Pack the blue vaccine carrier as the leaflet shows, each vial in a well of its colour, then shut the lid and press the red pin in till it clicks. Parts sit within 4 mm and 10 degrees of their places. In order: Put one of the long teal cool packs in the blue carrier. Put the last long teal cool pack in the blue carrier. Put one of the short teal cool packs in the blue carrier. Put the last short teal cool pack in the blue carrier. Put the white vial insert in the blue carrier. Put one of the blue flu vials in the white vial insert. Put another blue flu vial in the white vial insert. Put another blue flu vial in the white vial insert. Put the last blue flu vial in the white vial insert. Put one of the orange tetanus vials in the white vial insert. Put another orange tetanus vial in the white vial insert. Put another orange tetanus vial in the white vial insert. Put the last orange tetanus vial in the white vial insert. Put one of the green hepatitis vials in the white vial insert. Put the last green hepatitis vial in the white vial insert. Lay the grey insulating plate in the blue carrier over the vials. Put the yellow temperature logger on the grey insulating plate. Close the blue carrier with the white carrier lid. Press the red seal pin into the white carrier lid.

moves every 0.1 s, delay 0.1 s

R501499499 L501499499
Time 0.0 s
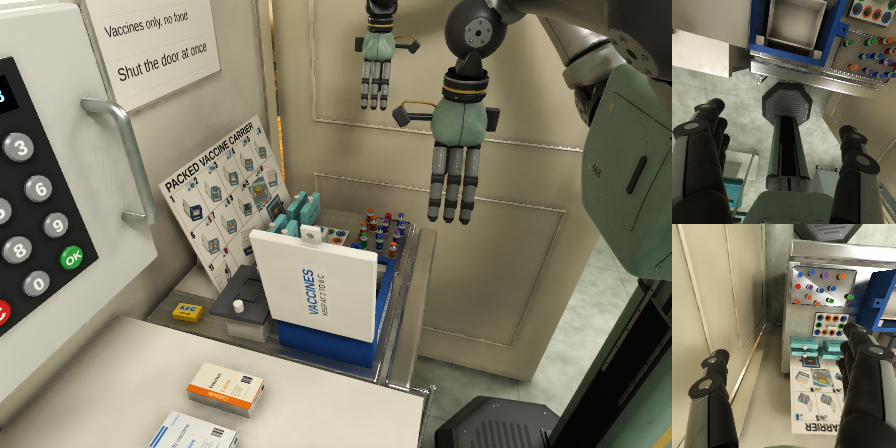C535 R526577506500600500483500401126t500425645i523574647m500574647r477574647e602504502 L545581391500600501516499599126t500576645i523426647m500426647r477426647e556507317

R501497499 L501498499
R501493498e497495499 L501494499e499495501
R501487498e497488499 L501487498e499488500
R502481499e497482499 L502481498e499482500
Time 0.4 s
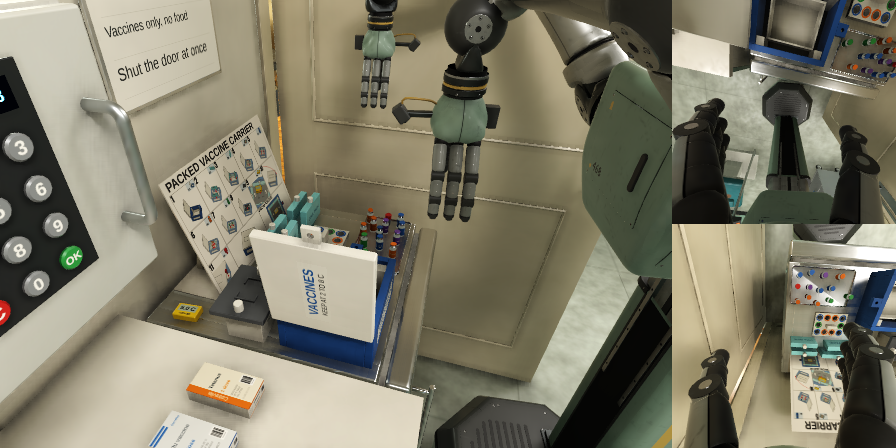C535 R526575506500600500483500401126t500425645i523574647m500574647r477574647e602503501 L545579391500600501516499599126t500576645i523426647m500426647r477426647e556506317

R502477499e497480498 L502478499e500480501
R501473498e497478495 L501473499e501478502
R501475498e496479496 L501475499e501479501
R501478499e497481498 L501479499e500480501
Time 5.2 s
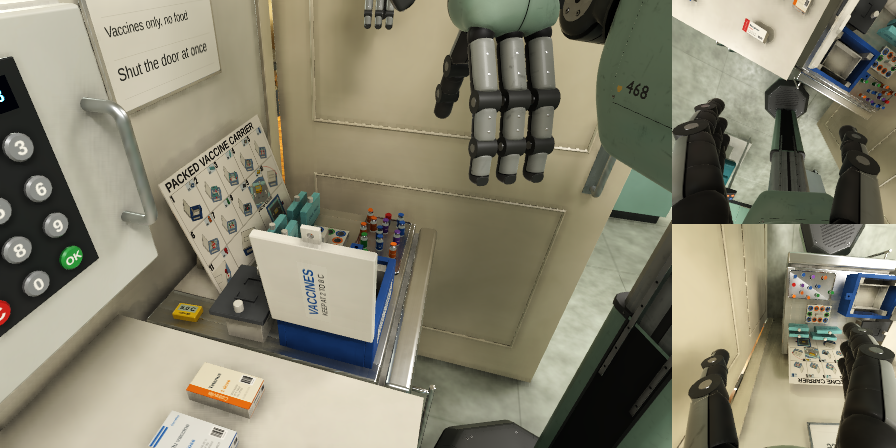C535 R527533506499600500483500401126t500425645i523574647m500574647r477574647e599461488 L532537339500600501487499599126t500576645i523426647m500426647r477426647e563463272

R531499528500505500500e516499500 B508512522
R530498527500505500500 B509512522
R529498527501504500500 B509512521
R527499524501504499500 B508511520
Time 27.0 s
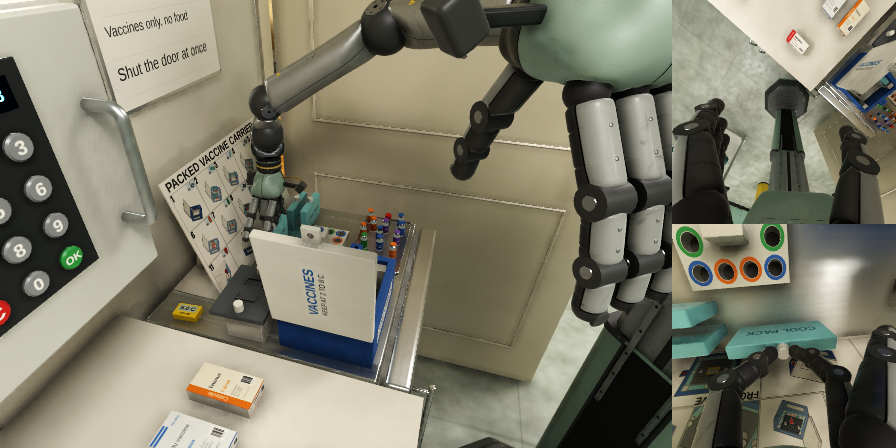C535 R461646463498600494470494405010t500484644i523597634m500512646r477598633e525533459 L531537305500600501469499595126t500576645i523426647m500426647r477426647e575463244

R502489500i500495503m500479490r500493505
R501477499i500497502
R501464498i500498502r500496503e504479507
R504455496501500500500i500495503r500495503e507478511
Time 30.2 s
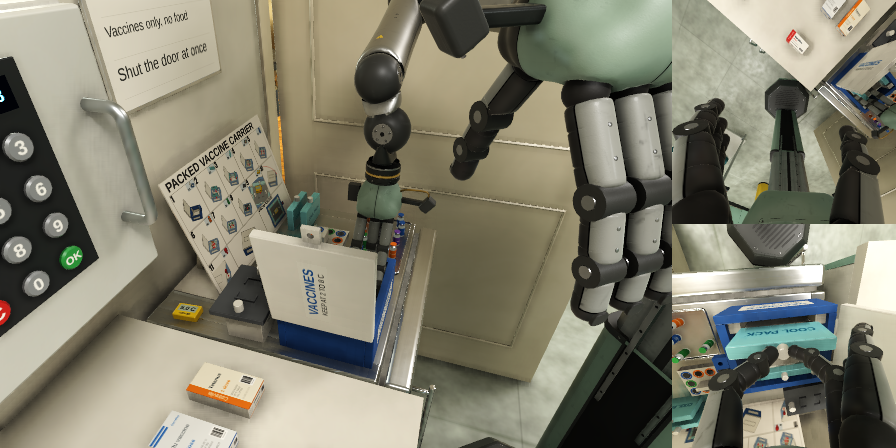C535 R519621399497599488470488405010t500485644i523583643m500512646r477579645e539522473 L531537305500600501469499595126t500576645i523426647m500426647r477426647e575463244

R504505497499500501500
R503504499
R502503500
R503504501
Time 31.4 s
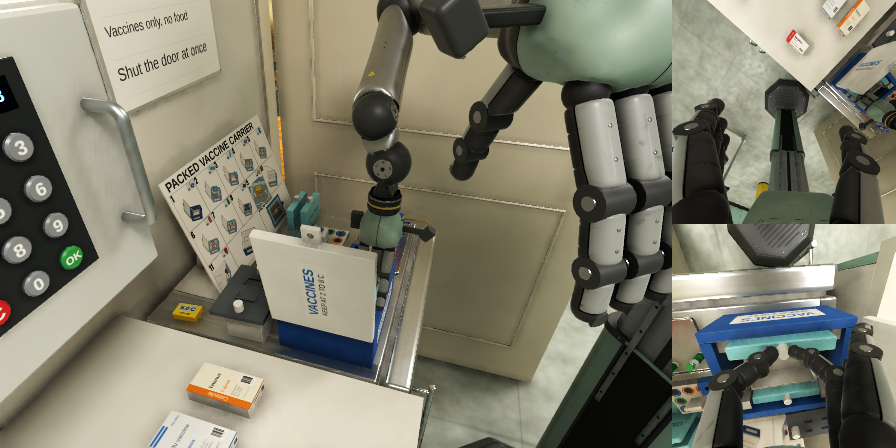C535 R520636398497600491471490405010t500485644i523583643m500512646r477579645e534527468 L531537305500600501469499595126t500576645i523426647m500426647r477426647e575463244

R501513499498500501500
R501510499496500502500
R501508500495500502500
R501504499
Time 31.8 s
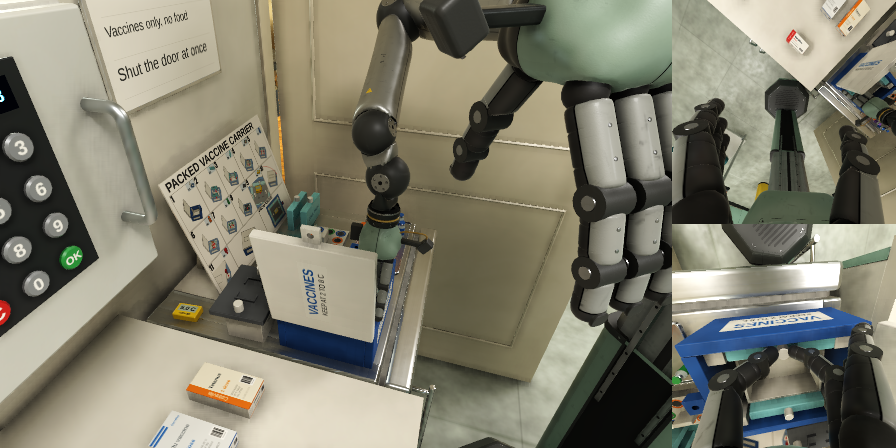C535 R520642398496599488471487405010t500485644i523583643m500512646r477579645e534530468 L531537305500600501469499595126t500576645i523426647m500426647r477426647e575463244

hold
hold
hold
R501499498t500510496i500504497m500484493
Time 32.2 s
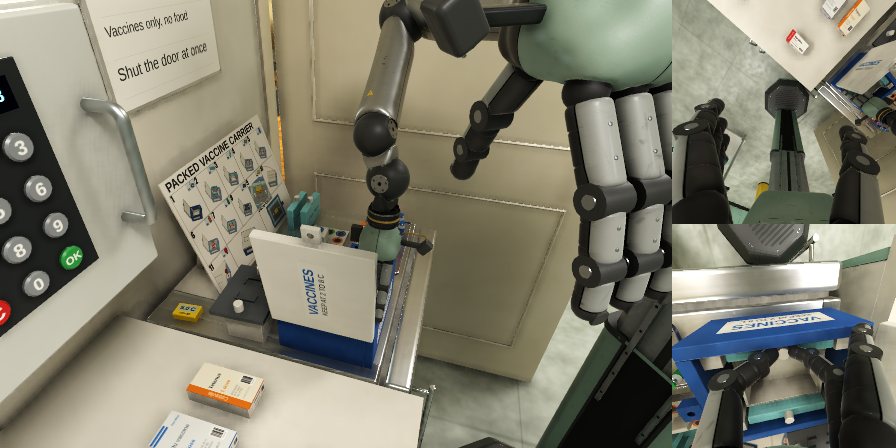C535 R520643398495599486471485405010t500485644i523583643m500512646r477579645e535530469 L531537305500600501469499595126t500576645i523426647m500426647r477426647e575463244

R502500499t500504499i500502499m500495498
Rt500499500i500501500m500501500
hold
Rt500499500
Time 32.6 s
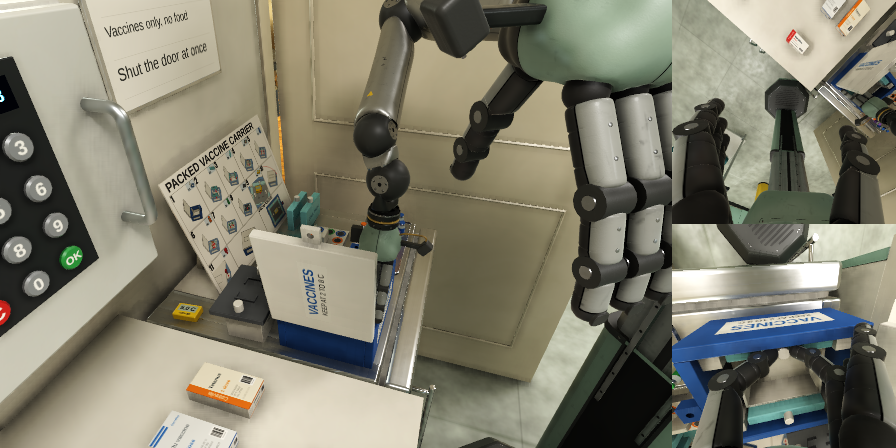C535 R520643398495599486471485405012t500484644i523584643m500514647r477579645e535530469 L531537305500600501469499595126t500576645i523426647m500426647r477426647e575463244

Rt500499500m500500499
Rt500496500i500503498m500504500r500504498
Rt500494500m500506500
Rt500494500i500502499m500504500
R502498500t500495500i500500501
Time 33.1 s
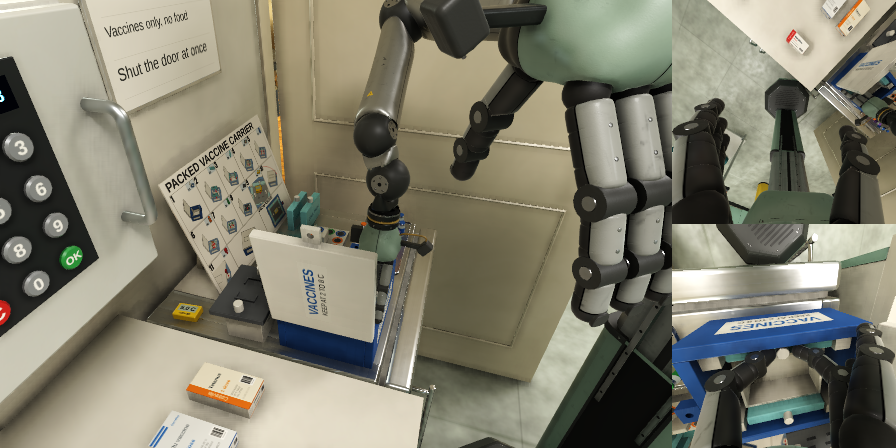C535 R520643398495599486471485405019t500481644i523586642m500518647r477582644e535530469 L531537305500600501469499595126t500576645i523426647m500426647r477426647e575463244

R501490502t500495500i500500501
R499481507t500495500i500505497m500502500r500506496
R492482523t500496501i500510493r500511493
R484489541501500500500t500500501i500507495r500512492
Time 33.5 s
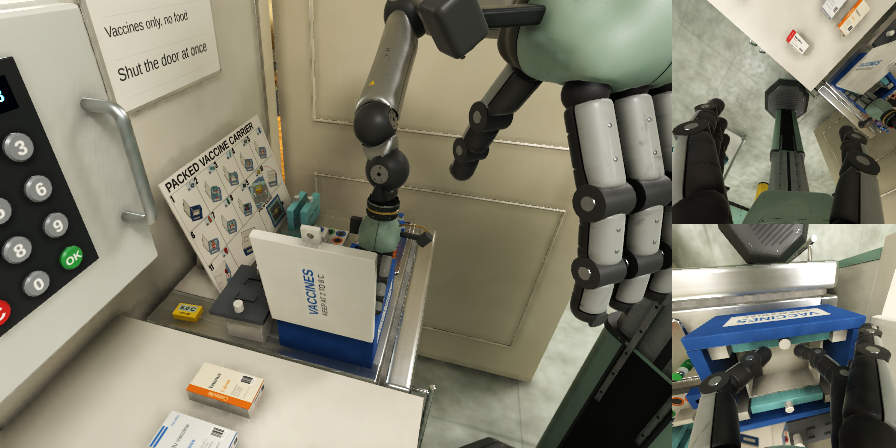C535 R519638400495599485471485406026t500476644i523589640m500520646r477586641e538528471 L531537305500600501469499595126t500576645i523426647m500426647r477426647e575463244

R480493551502500499500t500502501i500510492r500512491
R479496554502500499500i500507495r500509493
R479497554502501500500r500507494
R479497556502501500500i500504497
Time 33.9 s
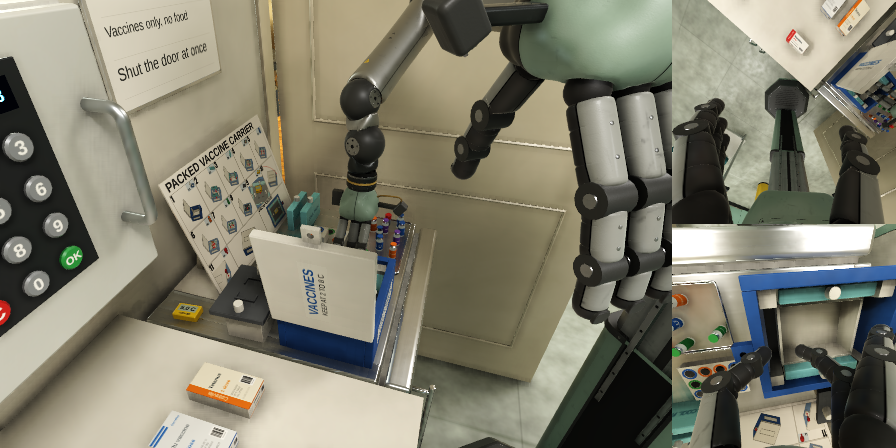C535 R510636423496599487471487405026t500477645i523597634m500521646r477600632e551524479 L531537306500600501469499595126t500576645i523426647m500426647r477426647e575463245

R480496555502500500500i500505495
R481496554502500500500
R480497556502500500500i500504496
R480498555502500500500i500504496
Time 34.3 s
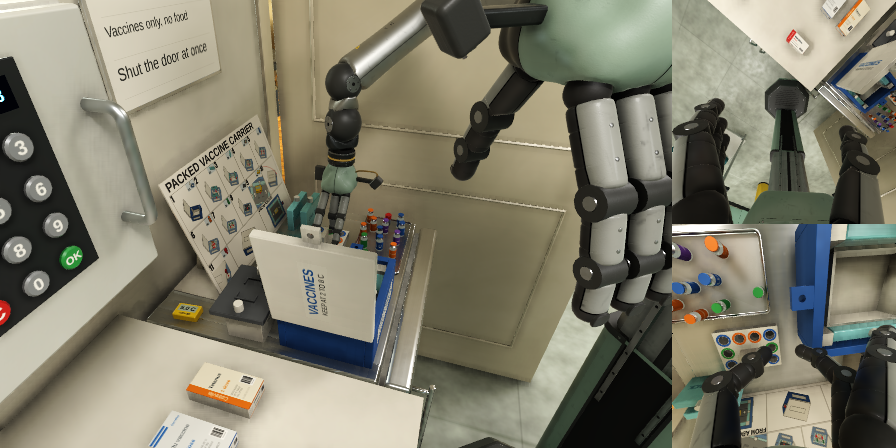C535 R501635448497599489470489405026t500477645i523598633m500521646r477602629e559522483 L531537305500600501469499595126t500576645i523426647m500426647r477426647e575463244

R480497556502501500500i500504496
R480497556503501499500
R479497554
R479498553502500500500
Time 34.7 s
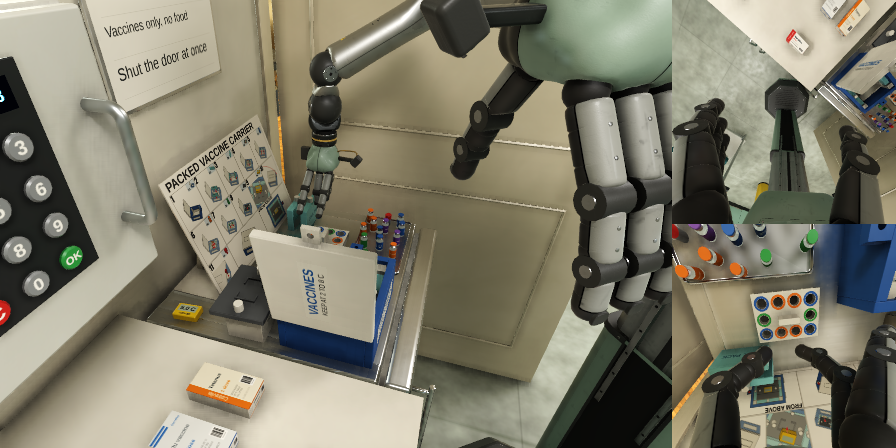C535 R492634473498600491469491405026t500477645i523598633m500521646r477602629e558522482 L531537305500600501469499595126t500576645i523426647m500426647r477426647e575463244

R481501552502500500500i500504496e475504489
R483504547502500500500e469505485
R488510530502500500500
R497517512
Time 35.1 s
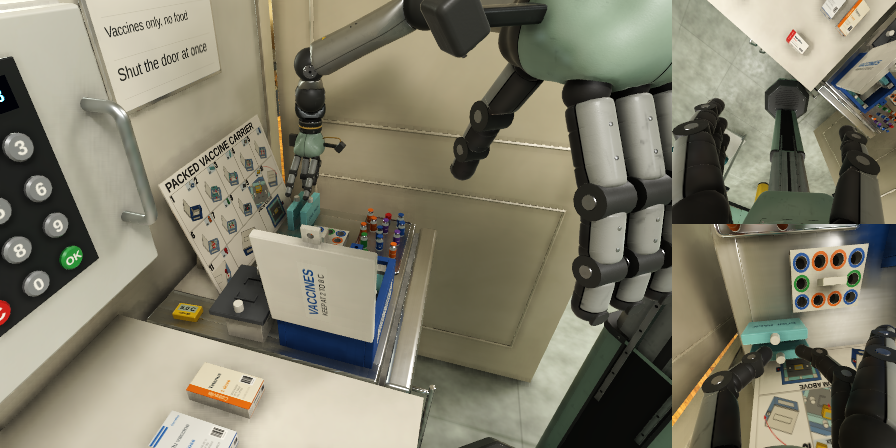C535 R484635495498600493469493405026t500477645i523598633m500521646r477602629e548524478 L531537305500600501469499595126t500576645i523426647m500426647r477426647e575463244

R502512502i500504496
R502503499
Ri500506494
hold
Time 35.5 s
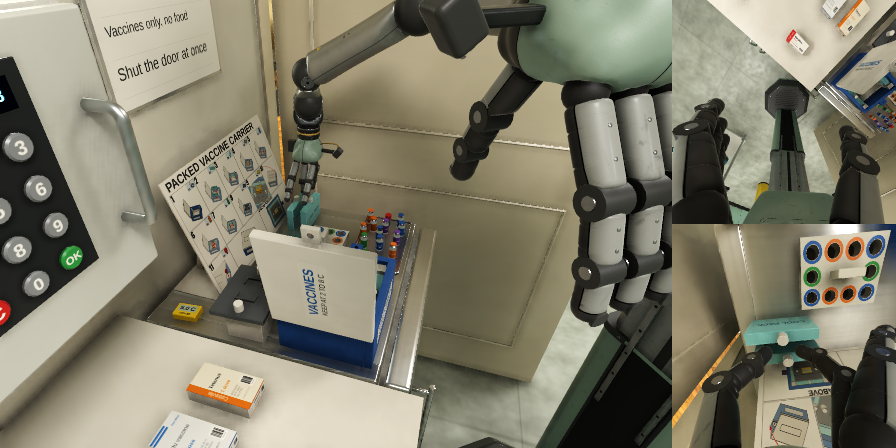C535 R483640496498600494469493405026t500477645i523598633m500521646r477602629e543527475 L531537305500600501469499595126t500576645i523426647m500426647r477426647e575463244

hold
Ri500504496
hold
hold
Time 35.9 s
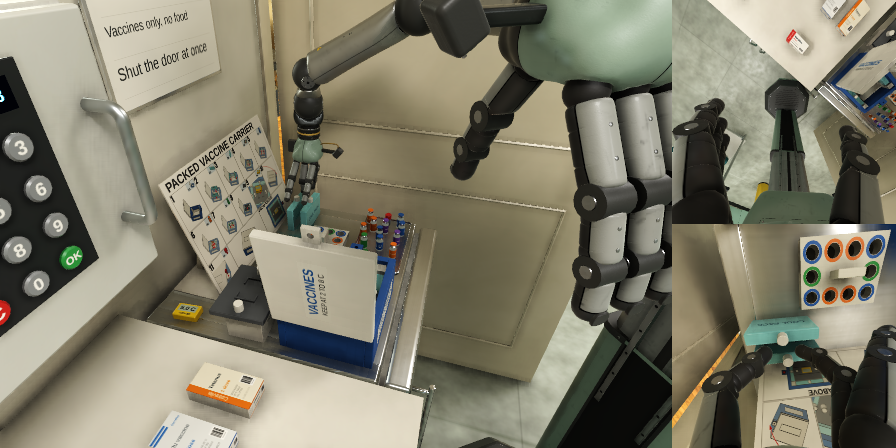C535 R483640496498600494469494405026t500477645i523599632m500521646r477602629e543527475 L531537305500600501469499595126t500576645i523426647m500426647r477426647e575463244

hold
R503505499
R503513499i500504496
R503515499
R502513498t500502500m500499500
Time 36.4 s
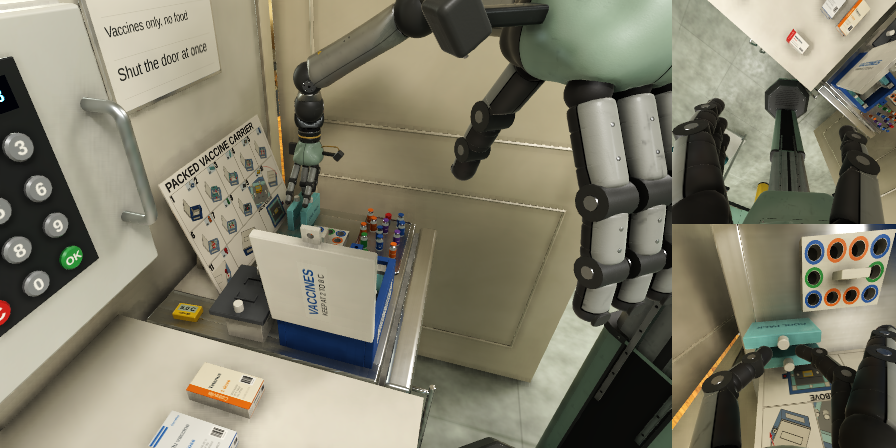C535 R484643496498600494469494405026t500477645i523598633m500521646r477602629e543528474 L531537305500600501469499595126t500576645i523426647m500426647r477426647e575463244

R502508499t500505500m500495500
Rt500505500
Rt500504500m500495500
R501501498t500505500m500498500
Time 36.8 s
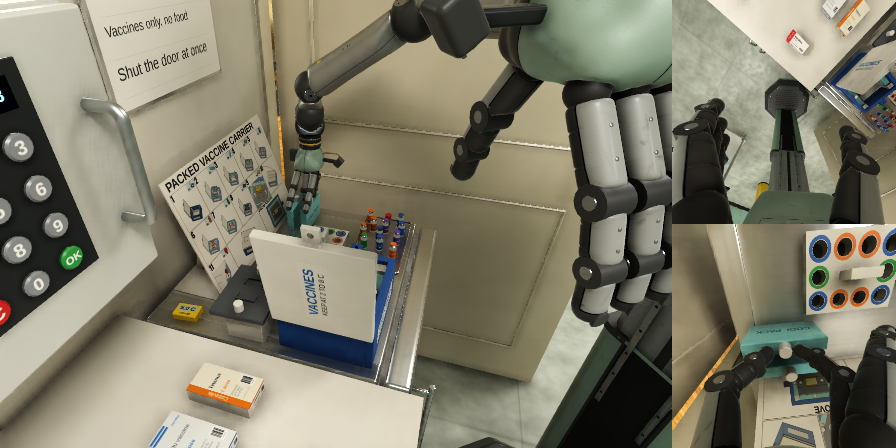C535 R484646496498600494469494405019t500480645i523598633m500518647r477602629e541529473 L531537305500600501469499595126t500576645i523426647m500426647r477426647e575463244

Rt500505500m500501500
hold
Rt500503499i500504497m500491497r500499501
Rt500508496i500501499m500482493r500495504
